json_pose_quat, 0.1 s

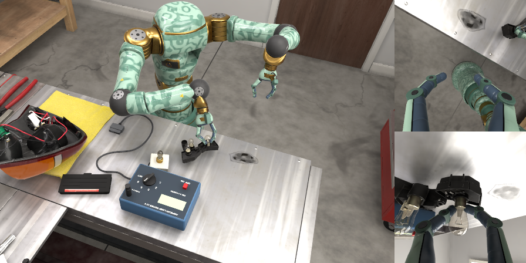R 490 -84 65, 53 -2 -85, 4 100 0, 8, tips 0 -10 96, 0 9 96. L 462 120 171, 12 -19 -97, -35 -93 14, 33, tips 0 22 97, 0 -22 96. Camera 1151 -484 919, -61 33 -72, 43 90 5
{"right": {"position": [0.490, -0.084, 0.065], "rotation": [0.275, 0.018, 0.961, -0.004], "gripper": 0.008, "thumb": [0.000, -0.010, 0.096], "index": [0.000, 0.009, 0.096]}, "left": {"position": [0.462, 0.120, 0.171], "rotation": [0.085, 0.979, -0.171, 0.075], "gripper": 0.033, "thumb": [0.000, 0.022, 0.097], "index": [0.000, -0.022, 0.096]}}

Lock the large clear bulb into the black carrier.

{"right": {"position": [0.489, -0.100, 0.109], "rotation": [0.277, 0.031, 0.960, -0.009], "gripper": 0.000, "thumb": [0.000, 0.016, 0.076], "index": [0.000, -0.025, 0.066]}, "left": {"gripper": 0.034, "thumb": [0.000, 0.023, 0.097], "index": [0.000, -0.022, 0.097]}}
